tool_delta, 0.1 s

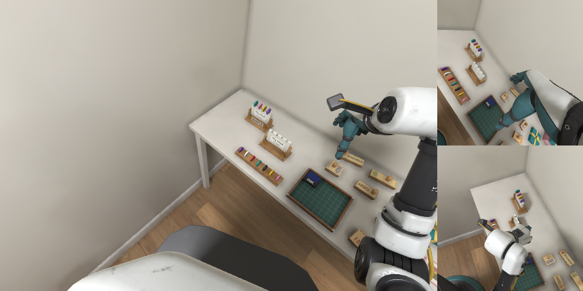R 324 412 327, 0 100 0, 35 0 94, 96, tips 15 -12 123, 23 106 124, 6 106 125, -10 40 67, -21 39 60. Head 20 54. Camera 756, 0 81 59, 100 0 0

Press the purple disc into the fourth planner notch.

R529509500500500493500t500500500i500500500m500500500r500500499l500500500
